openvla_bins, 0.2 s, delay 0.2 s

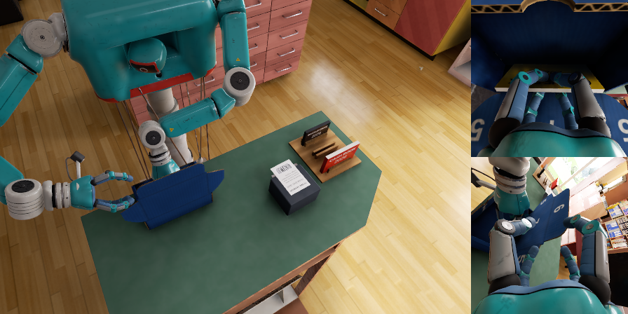R -274 81 784, 88 -5 46, 37 69 -62, 60, tips 0 -37 123, 36 0 123, 0 37 123, -36 0 123. L -189 123 965, 22 87 44, 36 -49 80, 8, tips 0 11 122, 11 0 122, 0 -11 122, -11 0 122. Base. Camera 918, 1 -59 -81

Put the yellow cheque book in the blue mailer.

128 128 128 128 128 128 122 128 128 128 128 128 128 128 128 128 128 128 128 128 128 128 128 128 128 0 128 128 128 128 128 128 128 128 128 128 128 128 128 128 128
